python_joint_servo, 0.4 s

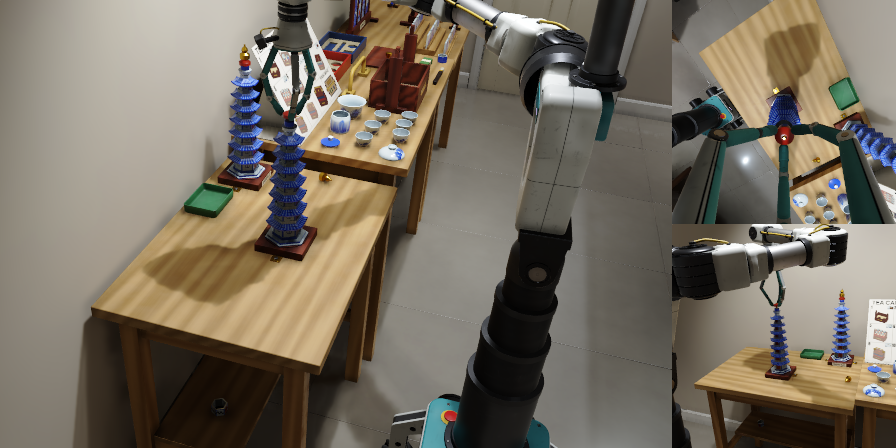R joints 100 46 -82 110 100 -100 127, 557 -182 347, 0 1 -100, 47 -88 0, 25, tips 0 -18 199, 16 10 199, -17 10 199. Torso joints 359. Base. Camera 152 1132 979, 18 -81 -55, -97 -25 6
arm.servo_j([1.740, 0.797, -1.438, 1.919, 1.737, -1.750, 2.225])
arm.gripper.move(0.025)
arm.move_thumb(0.000, -0.018, 0.199)
arm.move_index(0.016, 0.010, 0.199)
arm.move_middle(-0.017, 0.010, 0.199)
torso.move(0.359)
base.move(0.000, 0.000, 0.000)

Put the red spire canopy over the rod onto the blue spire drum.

arm.servo_j([1.727, 0.799, -1.444, 1.927, 1.724, -1.741, 2.226])
arm.gripper.move(0.024)
arm.move_thumb(0.000, -0.019, 0.199)
arm.move_index(0.017, 0.010, 0.199)
arm.move_middle(-0.018, 0.009, 0.199)
